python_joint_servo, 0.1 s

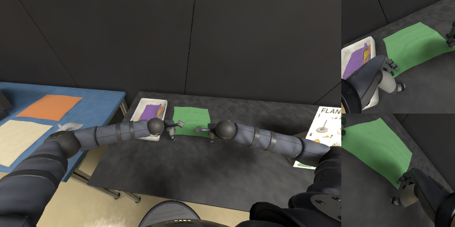R joints 40 63 -64 126 29 -82 74, 447 -284 18, -9 -7 -99, 97 -24 -7, 27, tips 15 17 124, 15 75 125, 6 44 74, -10 40 66, -21 39 59. L joints 66 19 -91 99 38 -59 83, 498 -85 17, -14 -28 -95, -97 24 7, 26, tips 15 -17 124, 15 -73 125, 7 -43 74, -10 -40 65, -21 -39 59. Torso joints 689. Base. Head -8 46. Camera 130 -12 581, 69 -10 -72, -14 -99 0
right.servo_j([0.706, 1.107, -1.114, 2.199, 0.506, -1.425, 1.291])
right.gripper.move(0.027)
right.move_thumb(0.015, 0.017, 0.124)
right.move_index(0.015, 0.075, 0.125)
right.move_middle(0.006, 0.044, 0.074)
right.move_ring(-0.010, 0.040, 0.066)
right.move_little(-0.021, 0.039, 0.059)
left.servo_j([1.158, 0.326, -1.595, 1.722, 0.657, -1.036, 1.451])
left.gripper.move(0.026)
left.move_thumb(0.015, -0.017, 0.124)
left.move_index(0.015, -0.073, 0.125)
left.move_middle(0.007, -0.043, 0.074)
left.move_ring(-0.010, -0.040, 0.065)
left.move_little(-0.021, -0.039, 0.059)
torso.move(0.689)
base.move(0.000, 0.000, 0.000)
head.move(-0.141, 0.802)

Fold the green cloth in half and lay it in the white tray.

right.servo_j([0.731, 1.098, -1.098, 2.172, 0.539, -1.431, 1.264])
right.gripper.move(0.026)
right.move_middle(0.007, 0.044, 0.074)
right.move_little(-0.021, 0.039, 0.060)
left.servo_j([1.178, 0.311, -1.582, 1.685, 0.706, -1.028, 1.412])
left.gripper.move(0.025)
left.move_index(0.015, -0.072, 0.125)
left.move_little(-0.021, -0.040, 0.059)
